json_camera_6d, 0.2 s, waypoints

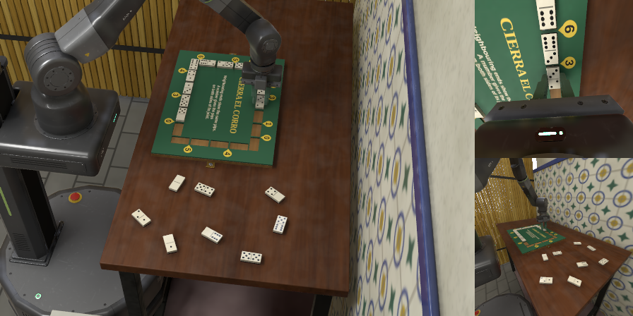R 68 -171 1941, -2 66 75, 99 10 -7, 23. Base. Camera 1373, 1 -66 -75
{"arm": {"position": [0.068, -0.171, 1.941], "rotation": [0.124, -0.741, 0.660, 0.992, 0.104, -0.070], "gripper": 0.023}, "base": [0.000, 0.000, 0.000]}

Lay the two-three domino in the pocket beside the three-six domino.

{"arm": {"position": [0.067, -0.170, 1.943], "rotation": [0.124, -0.741, 0.660, 0.992, 0.104, -0.070], "gripper": 0.038}, "base": [0.000, 0.000, 0.000]}
